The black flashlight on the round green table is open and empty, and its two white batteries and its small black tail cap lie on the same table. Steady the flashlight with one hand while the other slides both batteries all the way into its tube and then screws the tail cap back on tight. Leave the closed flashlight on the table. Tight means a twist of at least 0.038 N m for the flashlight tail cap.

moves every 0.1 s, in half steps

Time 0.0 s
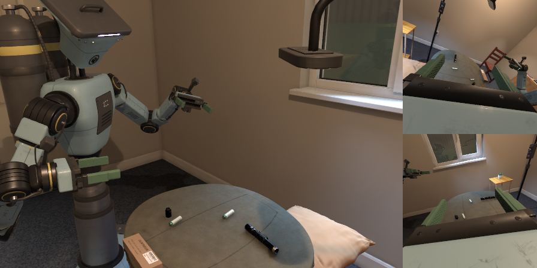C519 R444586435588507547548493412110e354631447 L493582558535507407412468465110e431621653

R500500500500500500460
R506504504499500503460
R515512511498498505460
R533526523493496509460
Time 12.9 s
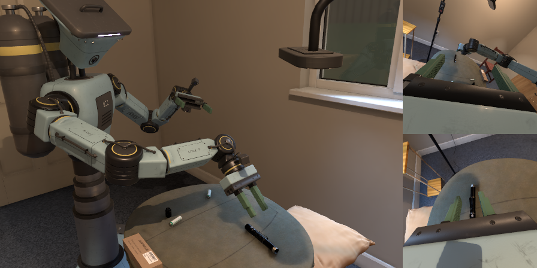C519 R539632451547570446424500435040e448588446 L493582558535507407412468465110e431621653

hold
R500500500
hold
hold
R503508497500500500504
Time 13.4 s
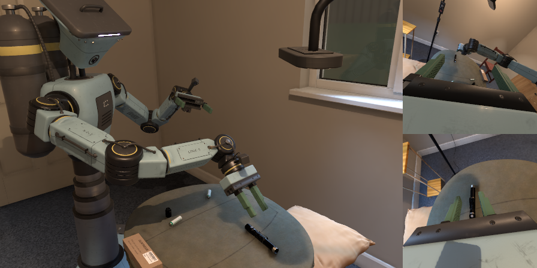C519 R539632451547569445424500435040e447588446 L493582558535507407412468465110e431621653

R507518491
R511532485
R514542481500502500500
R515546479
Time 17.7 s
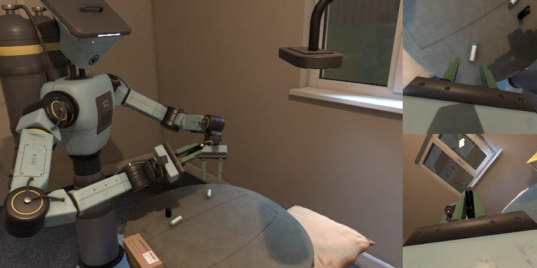C519 R495598495584476548552562441018e393607418 L505644527494587451401500512046e464608614

R462470533511480478500
R471478525508484484500
R486488512
hold
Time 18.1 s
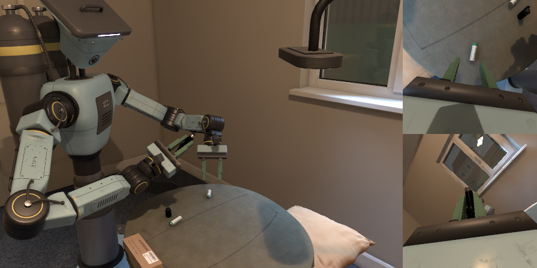C519 R489593500575464555565558450018e393609419 L505644527494587451401500511046e464608614

hold
R500500500
hold
L499502498500500500488
L497508493
L492516486
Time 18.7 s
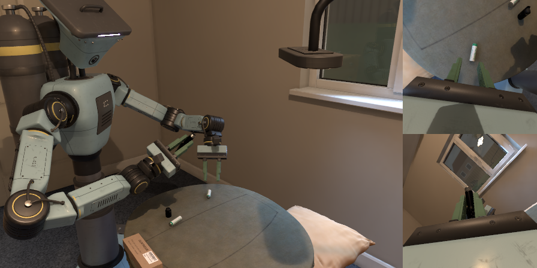C519 R489593500575464555565558450018e393609419 L505645526494587451401500511034e463608613

L489524479
L488530477500498500500
L492532480
L495530487
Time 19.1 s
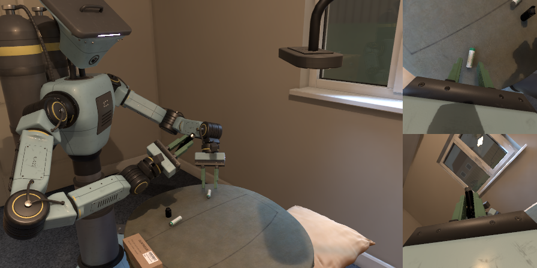C519 R489593500575464555565558450018e393609419 L503651522495587450401500511034e462611610

L498522494
L498512496
L499506498
hold
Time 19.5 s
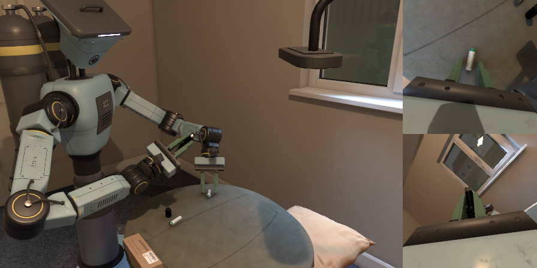C519 R489593500575464555565558450018e393609419 L502654521495587450401500511034e462612609

hold
L500500500500500500466
hold
hold
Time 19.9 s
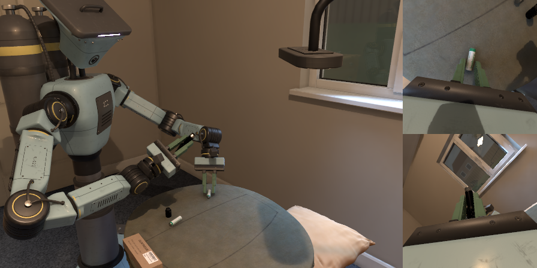C519 R489593500575464555565558450018e393609419 L502654521495587450401500511014e461612609

hold
hold
hold
R494504507504496500500 L500488500
R485510515510490498500 L500474500e502498499
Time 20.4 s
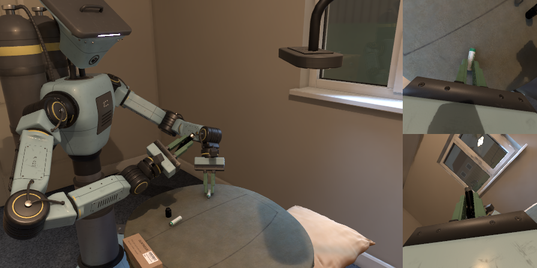C519 R488593501575463556565558452018e393609419 L502653521495587450401500511012e462611609

R473516524516486498500 L500456500499504498500
R466520529519482499500 L498442496500510494500
R471518525516484498500 L496430495498522486500
R480514519512488497500 L493428494498536479500
